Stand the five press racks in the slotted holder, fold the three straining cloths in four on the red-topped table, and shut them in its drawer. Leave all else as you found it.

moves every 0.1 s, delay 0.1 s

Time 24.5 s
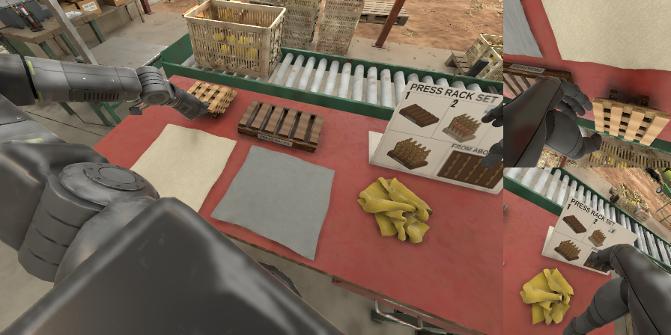C555 R597558305500600500561500579096t515488623i521606624m504606625r487607622l472604602e623533221 L443608399497532595449418526037t515479624i521427625m504427625r488426622l472424609e388535312 E537554

L487516508508510510500
L486516508508510510500
L486516508509510510500
L487516509509510510500
L487516509508510510500
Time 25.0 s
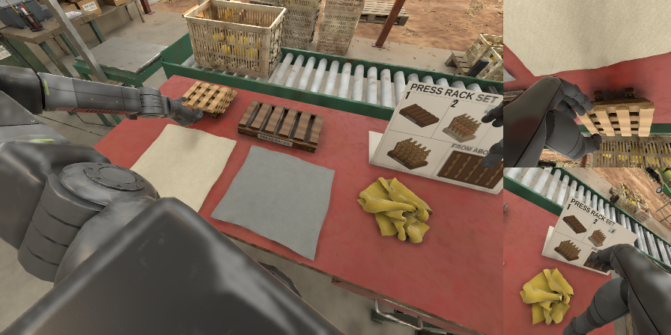C555 R597558305500600500561500579096t515488623i521606624m504606625r487607622l472604602e623533221 L437616404509517598468407519037t515479624i521427625m504427625r488426622l472424609e388538313 E537554

L487517509508510511500
L488517510509510510500
L488517510509510510500
L488516510509510510500
L488516510508509510500
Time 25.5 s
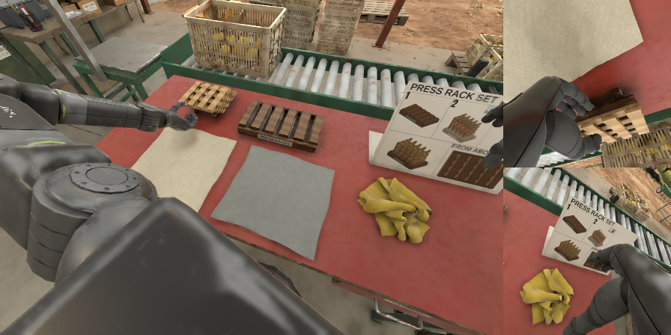C555 R597558305500600500561500579096t515488623i521606624m504606625r487607622l472604602e623533221 L431625410525505597488401509037t515479624i521427625m504427625r488426622l472424609e389545315 E537554

L491514508507508509500
L493510506505506507500
L497505503503504504500
hold
hold
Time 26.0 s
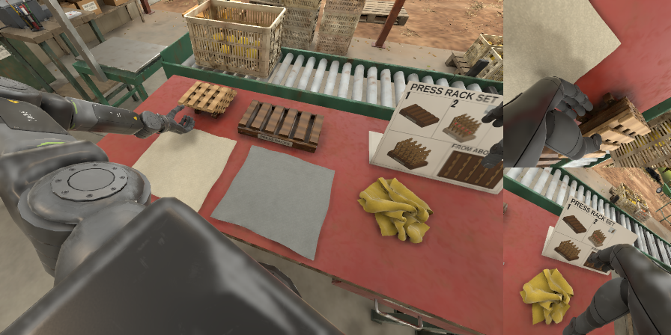C555 R597558305500600500561500579096t515488623i521606624m504606625r487607622l472604602e623533221 L427631413535500594500400500037t515479624i521427625m504427625r488426622l472424609e391550318 E537554

hold
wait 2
L501497499
L501497498
hold
L501498499
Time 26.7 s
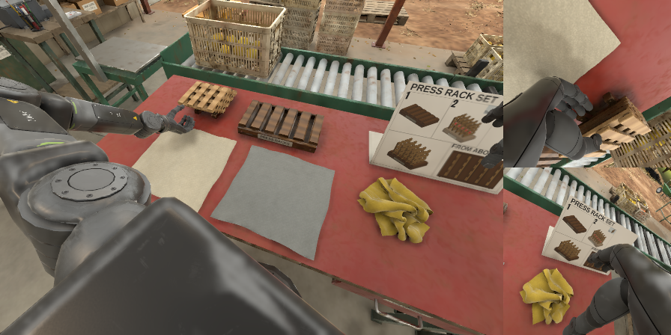C555 R597558305500600500561500579096t515488623i521606624m504606625r487607622l472604602e623533221 L427631413535500594500400500037t515479624i521427625m504427625r488426622l472424609e391550318 E537554

hold
hold
L501499500
L502499502
L503499504
L504498505
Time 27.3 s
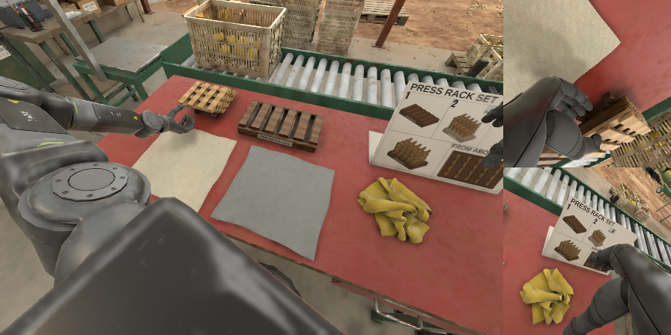C555 R597558305500600500561500579096t515488623i521606624m504606625r487607622l472604602e623533221 L428631413535500594500400500037t515479624i521427625m504427625r488426622l472424609e391550318 E537554

L504498505
L503499505
L503499505
L503499505
L503499505
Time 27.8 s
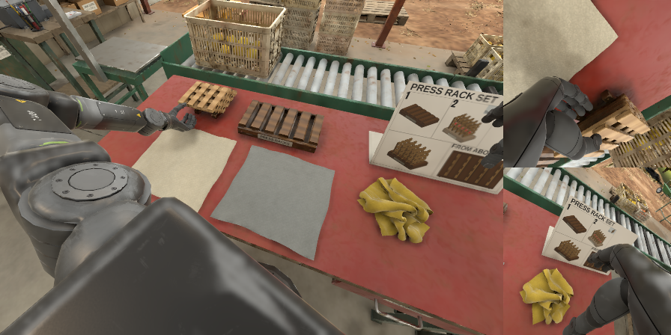C555 R597558305500600500561500579096t515488623i521606624m504606625r487607622l472604602e623533221 L429630416535500594500400500037t515479624i521427625m504427625r488426622l472424609e392551320 E537554

L503498505
L503498505
L503498505
L503499505
L503498505
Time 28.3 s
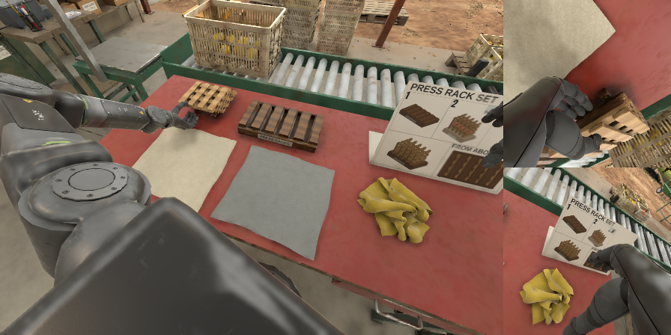C555 R597558305500600500561500579096t515488623i521606624m504606625r487607622l472604602e623533221 L430631419535500594500400500037t515479624i521427625m504427625r488426622l472424609e394552321 E537554

L503499505
L503499504
L503499504
L503498505
L504498505
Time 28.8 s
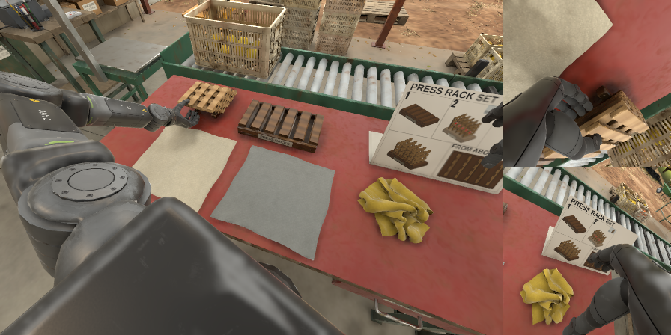C555 R597558305500600500561500579096t515488623i521606624m504606625r487607622l472604602e623533221 L431631422535500594500400500037t515479624i521427625m504427625r488426622l472424609e395554323 E537554

L504498505
L503498504
hold
hold
hold
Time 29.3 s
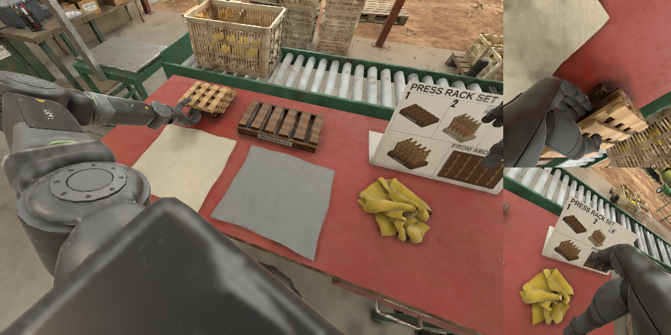C555 R597558305500600500561500579096t515488623i521606624m504606625r487607622l472604602e623533221 L432631424535500594500400500037t515479624i521427625m504427625r488426622l472424609e397554324 E537554

L500499499t500497500i500504500m500504500r500505500l500504500
Lt500496500
L500499499i500504500m500505500r500505500l500505500
Lt500497500i500504500m500505500r500505500l500505500
Lt500497500i500504500m500499500r500505500l500505500
L501498499i500504500r500505500l500505500
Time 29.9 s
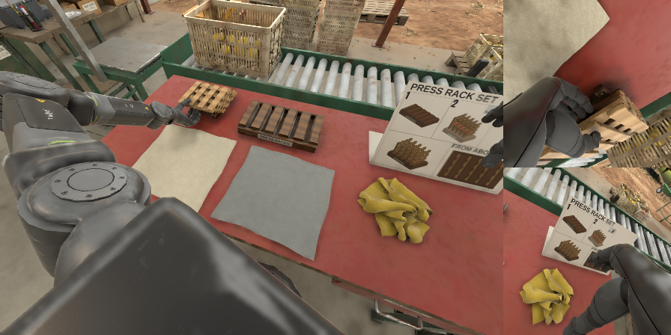C555 R597558305500600500561500579096t515488623i521606624m504606625r487607622l472604602e623533221 L432631424535500594500400500028t515475624i521432625m504433625r488432622l472430609e397555324 E537554

Lt500497500i500504500r500505500l500506500
Lt500497500i500504500r500505500l500506500
Lt500497500i500504500r500505500l500506500
Lt500497500i500504500r500505500l500506500
Lt500501500i500505500r500505500l500506500
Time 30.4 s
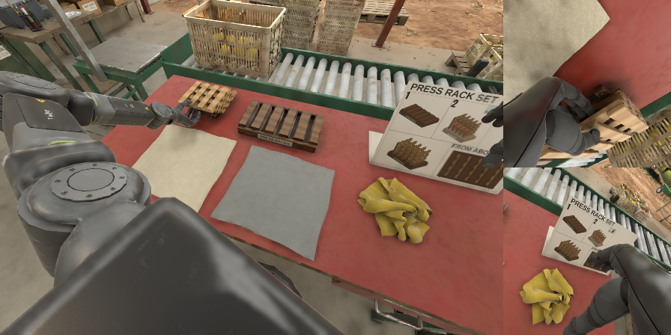C555 R597558305500600500561500579096t515488623i521606624m504606625r487607622l472604602e623533221 L432631424535500594500400500023t515472624i521438625m504430625r488440622l472439609e397554324 E537554

Li500505500r500505500l501506500
Li500505500r500500499l501505500
Li500505500
Li500505500
Lt501483496i500508497m500504499r500501500l500494500
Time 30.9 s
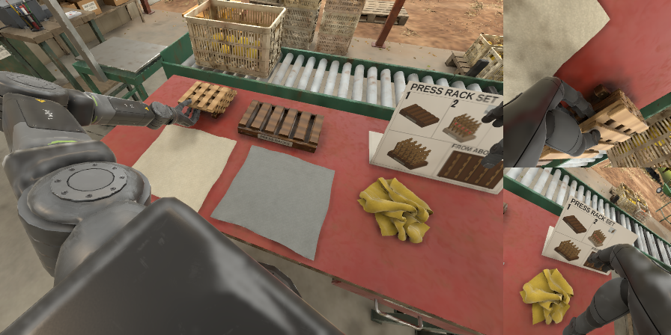C555 R597558305500600500561500579096t515488623i521606624m504606625r487607622l472604602e623533221 L432631424535500594500400500021t515473624i521444626m504430625r488443621l473447610e397555324 E537554

Lt504467488i499516492m500509498r500503499
Lt506456478i498523487m500512496r501505498
Lt505460479i498525487
Lt505459479i497529486m500507498r501506498l500503499
L500498498i497530485r501507497
